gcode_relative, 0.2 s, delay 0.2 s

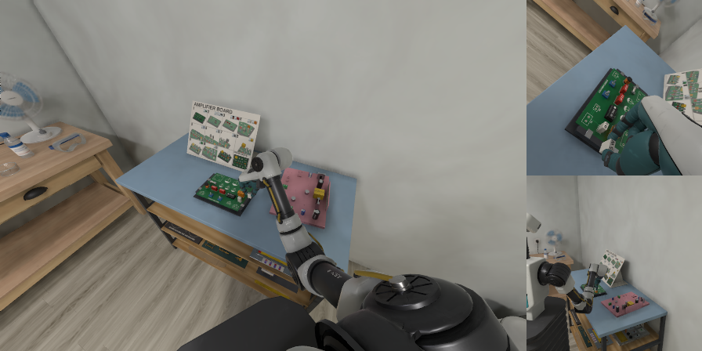R 529 -200 95, 0 0 -100, 74 67 0, 3, tips 15 33 124, 16 58 125, 7 44 64, -9 41 57, -21 41 52. Base. Head -26 41. Camera 85 -40 636, 65 -33 -68, -43 -90 1

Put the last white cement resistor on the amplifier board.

G91 G1 X13.4 Y23.3 Z-13.9 A0.0 B0.0 C-0.8 S0.0
M100 (little) -0.4 1.1 -1.2
